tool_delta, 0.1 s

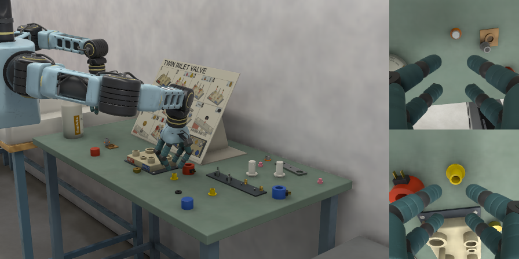R -73 533 1538, -12 97 21, -86 0 -51, 24, tips 19 -20 131, 19 20 131, -19 20 131, -19 -20 131. L -354 448 1900, 0 100 0, 51 0 -86, 26, tips 19 21 131, 19 -21 131, -19 -21 131, -19 21 131. Base. Camera 1354, 0 27 96, 100 1 0

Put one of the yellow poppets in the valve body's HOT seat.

R505502516500500500501t500500500i500500500m500500500r500500500 L500500500500500500501t500500500i500500500m500500500r500500500
